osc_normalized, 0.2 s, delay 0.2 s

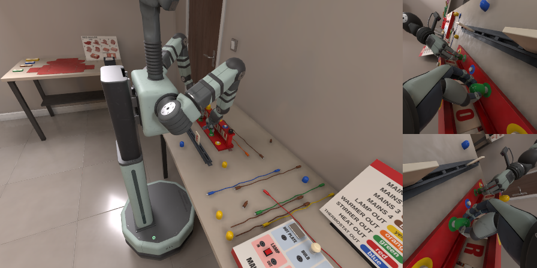R 384 58 54, 28 1 -96, 0 100 1, 16, tips 12 23 104, 20 51 105, 5 53 105, -9 36 47. L 385 236 54, 27 -1 -96, 0 100 -1, 17, tips 13 -23 104, 20 -52 105, 6 -53 105, -8 -36 47. Base. Camera -93 -755 714, 36 72 -60, 91 -40 7

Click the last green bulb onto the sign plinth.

[-0.004, 0.000, -0.044, 0.000, 0.000, 0.000, 1.00, 0.000, 0.000, 0.000, 0.000, 0.000, 0.000, 0.000, 0.000, 0.000, 0.000, 0.000, 0.000, 0.000, 0.000, -0.047, 0.000, 0.000, 0.000, 0.96, 0.006, -0.005, -0.005, 0.000, 0.000, 0.000, 0.000, 0.000, 0.000, 0.000, 0.000, 0.000, 0.000, 0.000, 0.000]
